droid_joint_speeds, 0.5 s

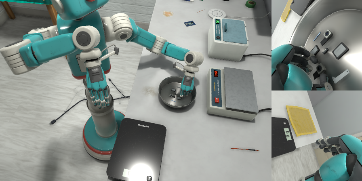R joints 124 12 -81 87 -99 97 -106, 366 27 1103, 0 0 -100, 100 0 0, 63, tips 10 -8 81, 14 69 82, 3 70 83, -8 70 80, -19 69 68. L joints -8 45 40 95 76 -87 -53, 264 364 837, 0 0 -100, -84 55 -1, 11, tips 11 -16 72, 11 -46 72, 4 -29 49, -7 -27 43, -14 -25 39. Torso joints 320. Camera 726 22 1595, -57 16 -81, 27 96 0

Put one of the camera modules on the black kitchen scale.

[0.00, 0.00, 0.00, 0.00, 0.00, 0.00, 0.00, 0.00, 0.000, 0.000, 0.000, 0.000, 0.000, 0.000, 0.000, 0.000, 0.000, 0.000, 0.000, 0.000, 0.000, 0.000, 0.000, 0.00, 0.00, 0.00, 0.00, 0.00, 0.00, 0.00, 0.96, 0.000, -0.012, -0.001, 0.002, 0.014, 0.000, 0.000, 0.000, 0.000, 0.000, 0.000, 0.000, 0.000, 0.000, 0.000, 0.000]
